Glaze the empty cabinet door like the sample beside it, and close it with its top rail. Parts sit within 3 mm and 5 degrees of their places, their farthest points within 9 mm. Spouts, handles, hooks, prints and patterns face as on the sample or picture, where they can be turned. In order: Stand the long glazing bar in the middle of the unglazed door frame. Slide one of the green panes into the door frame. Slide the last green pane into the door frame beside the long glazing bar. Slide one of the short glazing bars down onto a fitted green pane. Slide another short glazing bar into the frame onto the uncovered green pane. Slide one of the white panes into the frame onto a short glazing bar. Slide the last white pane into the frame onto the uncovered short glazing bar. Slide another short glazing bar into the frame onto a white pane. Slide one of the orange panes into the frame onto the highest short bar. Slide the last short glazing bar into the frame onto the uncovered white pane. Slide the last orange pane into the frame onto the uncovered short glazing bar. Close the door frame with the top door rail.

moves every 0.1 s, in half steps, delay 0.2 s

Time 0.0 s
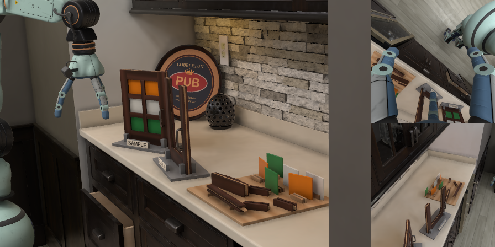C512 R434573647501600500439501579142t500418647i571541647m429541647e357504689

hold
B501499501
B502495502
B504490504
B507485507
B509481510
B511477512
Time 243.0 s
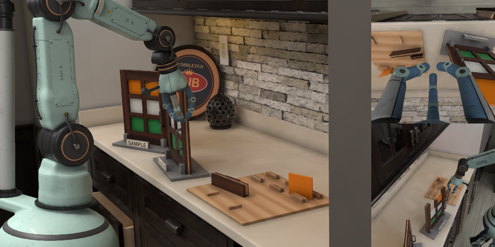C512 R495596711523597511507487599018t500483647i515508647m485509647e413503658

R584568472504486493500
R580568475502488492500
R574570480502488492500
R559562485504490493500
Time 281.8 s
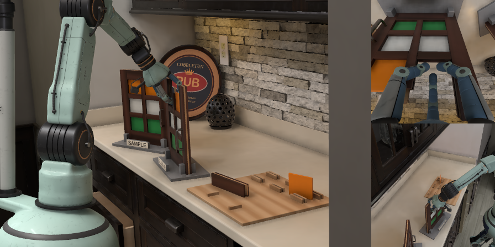C512 R486592771553584514518473594017t500483647i514508647m486508646e428509685

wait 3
R500506500
R500512502
R500512502
R500508500
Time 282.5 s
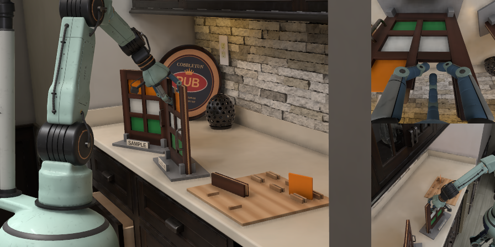C512 R486592771553584514518473594017t500483647i514508647m486508646e428509685

R500506500
hold
hold
hold
Ri502499501
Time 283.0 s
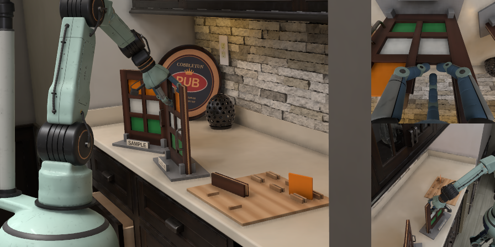C512 R486593771553584514518473594016t500484646i513509646m486508646e428509685

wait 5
R498504500t500498501i503499501
hold
R498504501
hold
hold
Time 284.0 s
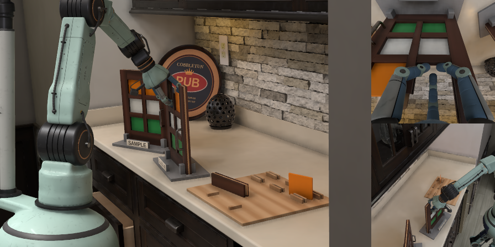C512 R486593771553584514518472594016t500484646i513508646m486508646e428509685

Ri504499501
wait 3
Rt500497501
hold
Ri505499501
Ri505500502
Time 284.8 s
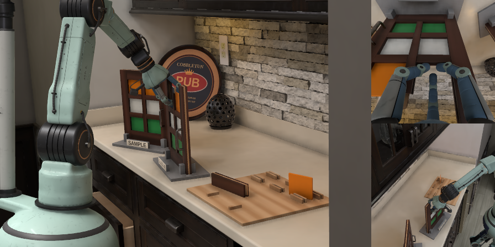C512 R485593771553584514518473594016t500484646i513508646m486508646e428509685

Rt500497502
R498506500
hold
R498506500i506500502
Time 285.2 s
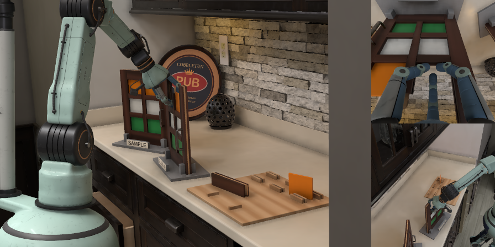C512 R485593771553584514518473594016t500484647i513508646m486508646e428509685

R496504499
hold
R500500500
R502494500
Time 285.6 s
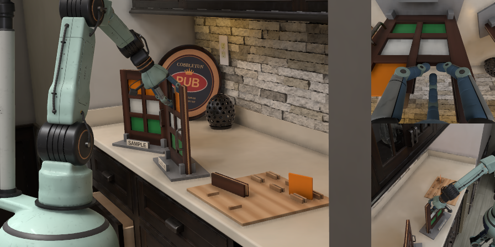C512 R485593771553584514518472594016t500484647i514508647m486508646e428509685

R502488500
R500490500t500500499
Rt500502499i498500499
Ri496500498
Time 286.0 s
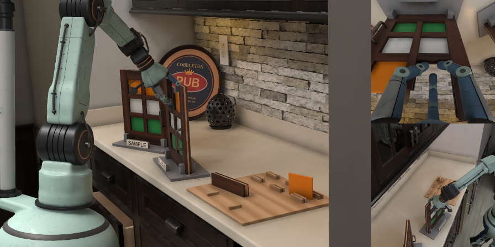C512 R485592771553584514518473594021t500481648i518508648m486508646e428509684

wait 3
Ri499500500
hold
hold
R500506500
R500512500
R502512500
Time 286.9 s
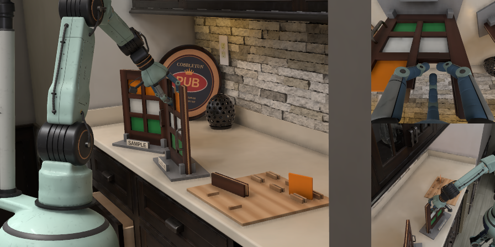C512 R485591771553584514518473594017t500483647i514508646m486508646e428509684

R502508500
hold
R501504502
hold
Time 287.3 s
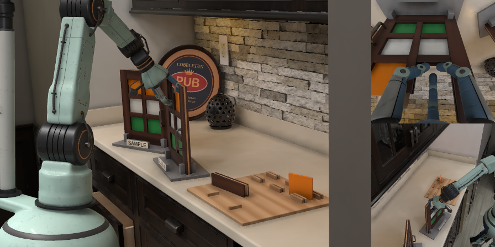C512 R485593771553584514518473594017t500484647i514508646m486508646e428509685

R503502503
hold
Rt500499499
hold
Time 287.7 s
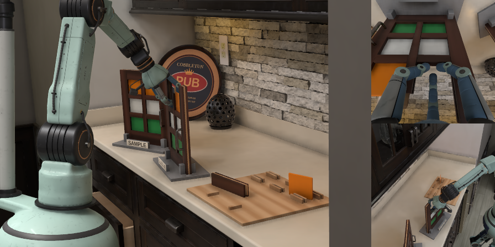C512 R485593771553584514518473594016t500484647i514508646m486508646e428509685

Ri501500501
R500502500
Rt500501500i498499499m503498499
Rt500504499i494496497m507496497
Rt500507497i491494495m510494495
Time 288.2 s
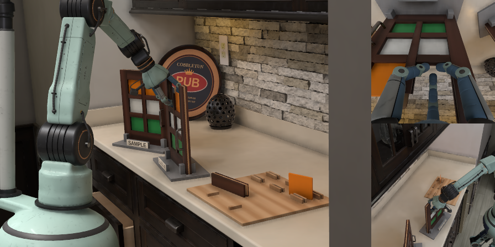C512 R485593771553584514518473594016t500483646i513508646m486508646e428509685

Rt500504498i494496497m506497497
Rt500497502i506503503m494503503
hold
R500498500m494504503
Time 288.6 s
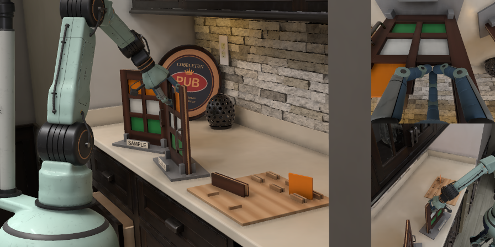C512 R485594771553584514518473594002t500489644i507504643m493504643e428509685

R500494500t500497501
R502480500t500498501i502502501
R500470500i501501500
R500478500
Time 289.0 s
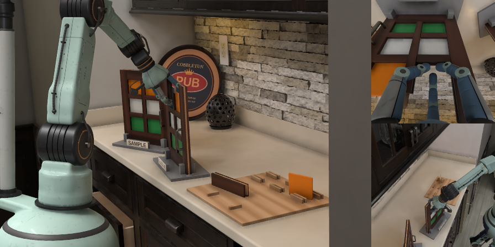C512 R485593771553584514518473594015t500484646i514507646m486508646e428509685

R500492500
hold
hold
hold
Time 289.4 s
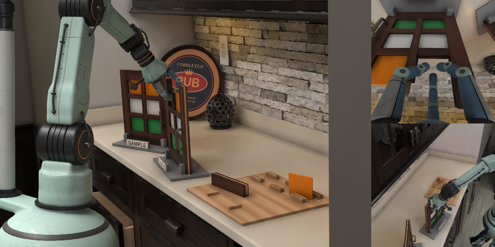C512 R485589771553584514518473594017t500483647i515508646m486508647e428509684

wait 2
R465496490
R431492478t500495500i505503500m495503500
R428492457498498501500t500494500m494503500
R443498435497494505500m495503500
R469504415496492509500
